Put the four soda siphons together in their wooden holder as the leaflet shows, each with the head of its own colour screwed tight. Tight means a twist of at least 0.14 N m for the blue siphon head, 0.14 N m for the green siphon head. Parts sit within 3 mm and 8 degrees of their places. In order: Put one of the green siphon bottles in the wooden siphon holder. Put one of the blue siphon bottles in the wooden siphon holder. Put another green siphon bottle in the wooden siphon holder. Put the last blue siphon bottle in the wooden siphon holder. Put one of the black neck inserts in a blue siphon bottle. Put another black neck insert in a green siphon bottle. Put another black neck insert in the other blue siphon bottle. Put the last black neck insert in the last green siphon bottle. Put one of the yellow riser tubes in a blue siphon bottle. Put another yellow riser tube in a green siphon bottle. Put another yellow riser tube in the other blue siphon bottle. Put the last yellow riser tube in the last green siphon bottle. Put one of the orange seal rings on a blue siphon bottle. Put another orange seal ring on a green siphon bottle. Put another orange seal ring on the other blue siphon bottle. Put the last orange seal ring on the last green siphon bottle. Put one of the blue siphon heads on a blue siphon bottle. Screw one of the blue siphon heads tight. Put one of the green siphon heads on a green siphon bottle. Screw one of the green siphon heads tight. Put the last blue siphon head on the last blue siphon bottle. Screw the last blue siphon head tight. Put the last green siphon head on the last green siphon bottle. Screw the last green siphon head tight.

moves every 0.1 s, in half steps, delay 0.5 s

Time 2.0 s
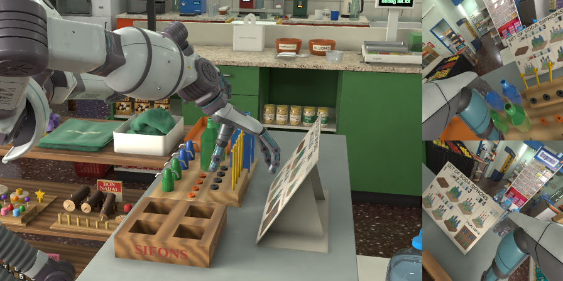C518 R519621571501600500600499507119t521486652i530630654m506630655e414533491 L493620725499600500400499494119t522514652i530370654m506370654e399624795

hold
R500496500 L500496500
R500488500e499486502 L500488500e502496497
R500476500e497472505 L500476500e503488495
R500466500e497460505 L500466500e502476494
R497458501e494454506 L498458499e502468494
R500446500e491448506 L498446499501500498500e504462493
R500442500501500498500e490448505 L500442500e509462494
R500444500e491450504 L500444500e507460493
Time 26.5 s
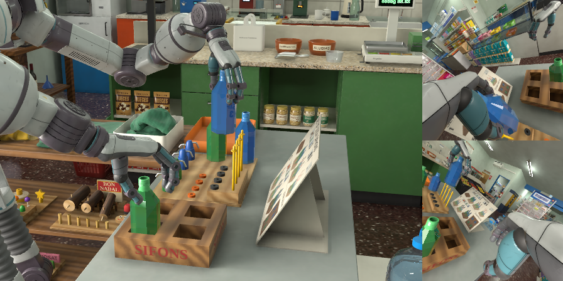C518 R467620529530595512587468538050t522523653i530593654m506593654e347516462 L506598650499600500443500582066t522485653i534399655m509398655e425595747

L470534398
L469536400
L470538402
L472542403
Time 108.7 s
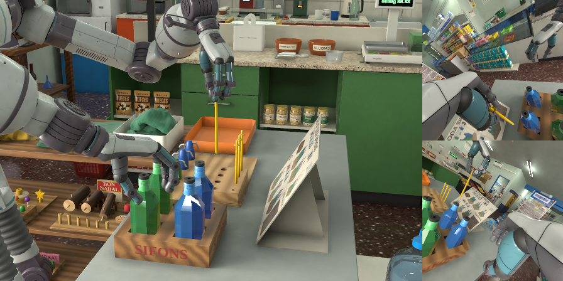C518 R467620529530595512587468538050t522523653i530593654m506593654e347516462 L500586611500600500445500583010t521459653i534428655m509428654e443586722

L470520424
L481534452
L491534480
L498524496
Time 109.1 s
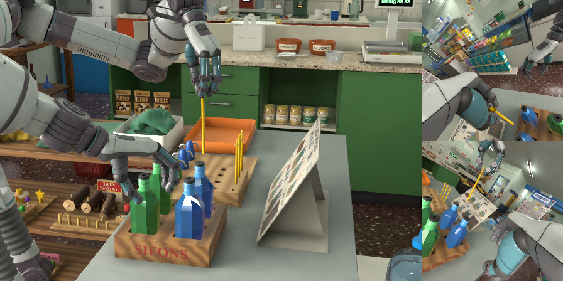C518 R467620529530595512587468538050t522523653i530593654m506593654e347516462 L491578589500600499445501584010t521459653i534428655m509428654e449582705

L499512502
L500502500
hold
hold
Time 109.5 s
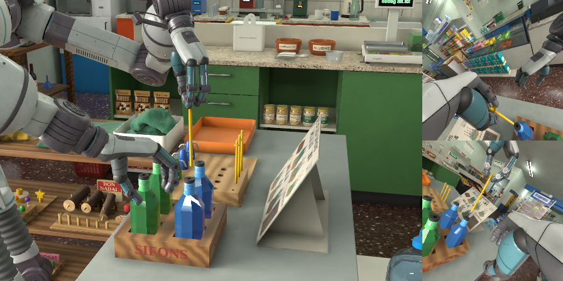C518 R467620529530595513587468538050t522523653i530593654m506593654e347516462 L485582573501600499445501584010t521459653i534428655m509428654e450583693

L497504505
L494508510
L495512508
L498514503
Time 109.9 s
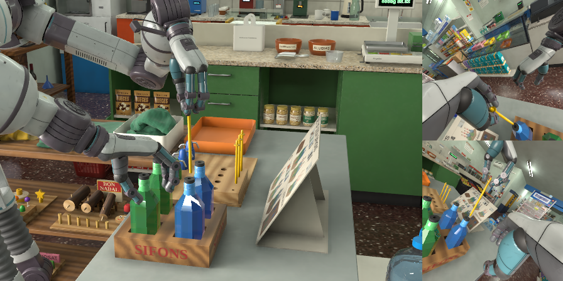C518 R467620530530595512587468538050t522523653i530593654m506593654e347516462 L484585572501600499445502584010t521459653i534428655m509428654e449585693

L500514500
L500514500
L500516500
L500518500
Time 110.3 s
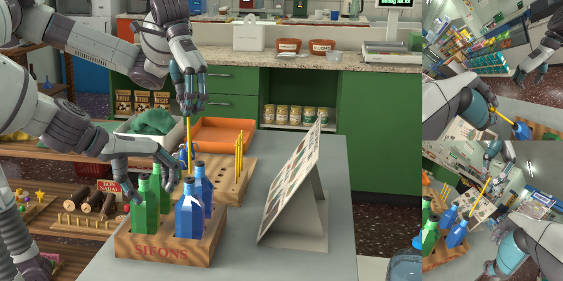C518 R467620529530595513587468538050t522523653i530593654m506593654e347516462 L484586573501600499445502584010t521459653i534428655m509428654e449585694

L500518500
L502516501
hold
L500504500
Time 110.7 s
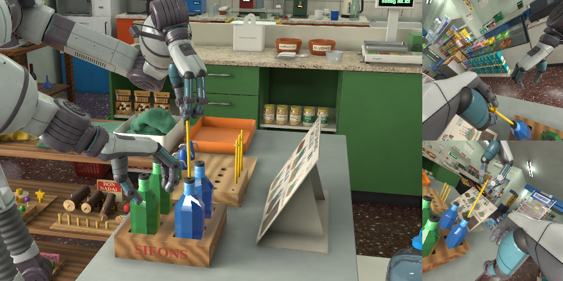C518 R467620529530595513587468538050t522523653i530593654m506593654e347516462 L483588573501600499445502584010t521459653i534428655m509428654e448587695

Lt502495499
hold
L501502498
L502516494503500502500
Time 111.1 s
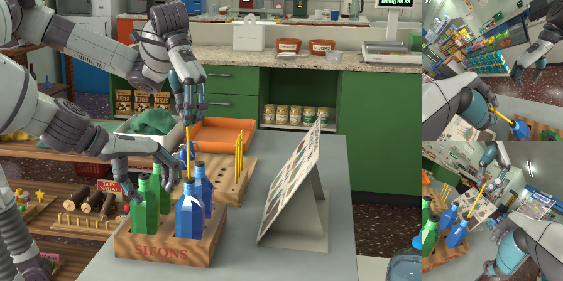C518 R467620529530595513587468538050t522523653i530593654m506593654e347516462 L483592573501600499445502584010t521459653i534428655m509428654e447589696

L504536490507500504500
L503560492
L502578497e485532509
L500590500
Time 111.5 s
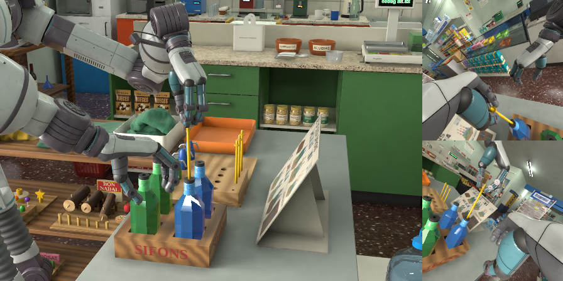C518 R467620529530595513587468538050t522523653i530593654m506593654e347516462 L483592573501600499445502584010t522459654i534428655m509428654e447590696

L503592502
L502590501
L500580500
L498558499
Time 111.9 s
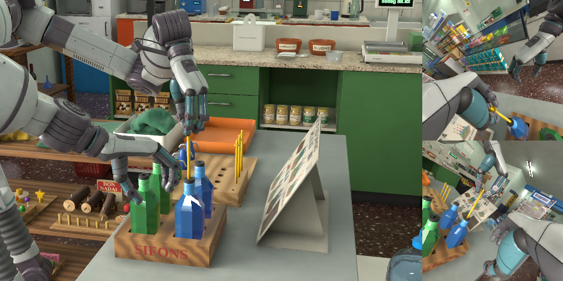C518 R467620529530595513587468538050t522523653i530593654m506593654e347516462 L484599572499600502445498584010t522459654i534428655m509428654e446591694

L500538500
L500518500
L499508502
hold
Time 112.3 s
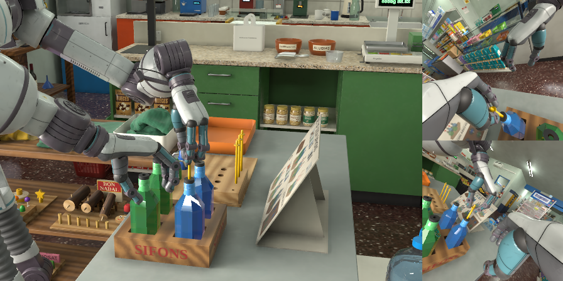C518 R467620530530595512587468538050t522523653i530593654m506593654e347516462 L484618572499600502445498584010t522459654i534428655m509428654e441600697

hold
Lt500497499i500503499
Lt500499500i500501500m500501500
Lt500501500i500499500m500499500
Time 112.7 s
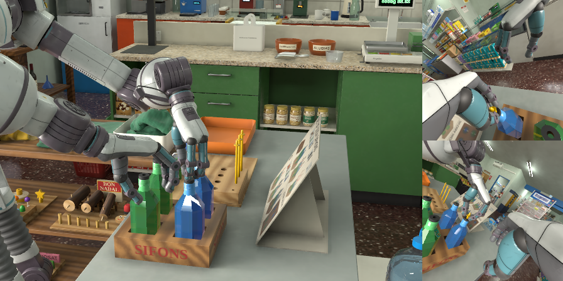C518 R467620529530595513587468538050t522523653i530593654m506593654e347516462 L484627572499600502445498584010t522459654i534428655m509429654e438605698

hold
Lt500501500i500499500m500498500
Li500499500m500498500
Lt500503500i500496500m500496500
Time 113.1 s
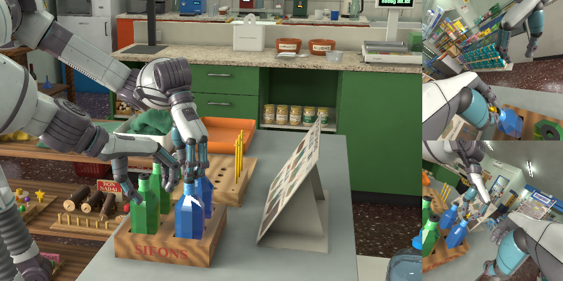C518 R467620529530595513587468538050t522523653i530593654m506593654e347516462 L484627572499600501445498584010t522459654i534428655m509429654e438605698

Lt500506500i500492500m500491501
Lt500507500i500491500m500487501
Lt500504499m500491500
Lm500498500
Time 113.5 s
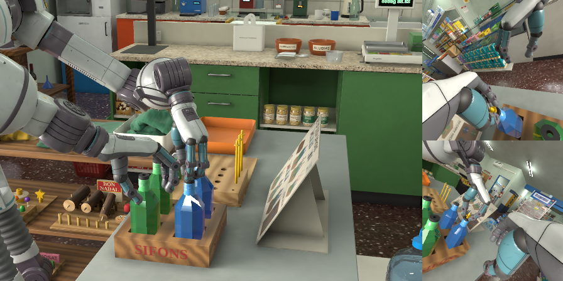C518 R467620529530595513587468538050t522523653i530593654m506593654e347516462 L484627572499600501445498584013t522461654i534427655m509428654e438605698

hold
L500498500
L500482500
L501464503
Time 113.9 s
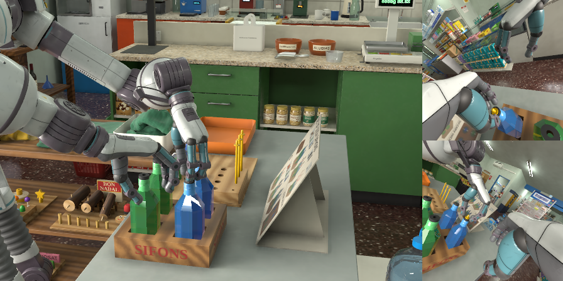C518 R467620529530595513587468538050t522523653i530593654m506593654e347516462 L484627572499600501445498584027t521466654i534419655m509419655e438605698

L506446516
L512442534
L524452563
L532470587500500500500e498480570
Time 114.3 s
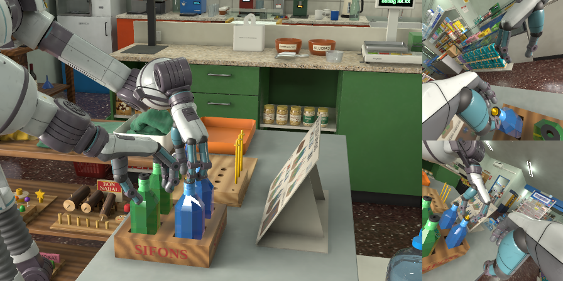C518 R467620529530595513587468538050t522523653i530593654m506593654e347516462 L484627572499600501445498584031t521468653i534417655m509416655e438605698

L537484602e490484582
L539488603e487488580
L537496602e482492576
L538498600e479492574
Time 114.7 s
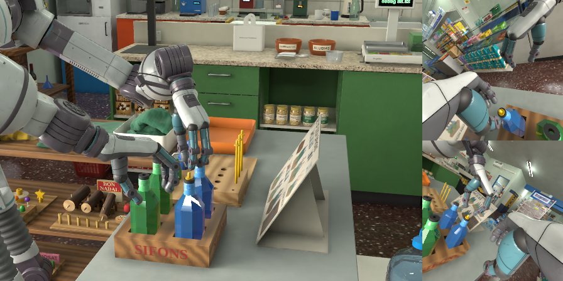C518 R467620529530595513587468538050t522523653i530593654m506593654e347516462 L485617575499600501445498584031t521468653i534417655m509416655e441601700

L538498600500500500500e477490573
L538504600
L537510602
L537510602
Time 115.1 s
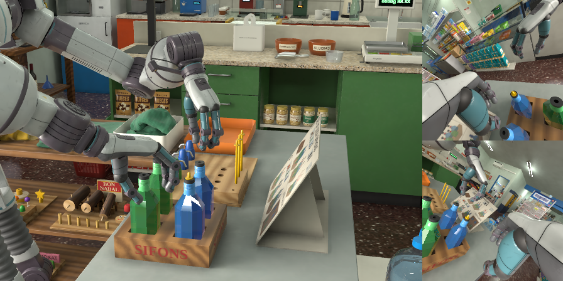C518 R467620529530595513587468538050t522523653i530593654m506593654e347516462 L492613595500600501445499584031t521468653i534417655m509416655e439597715

L538514600
L536518599
L536520599498498499500
L536524599
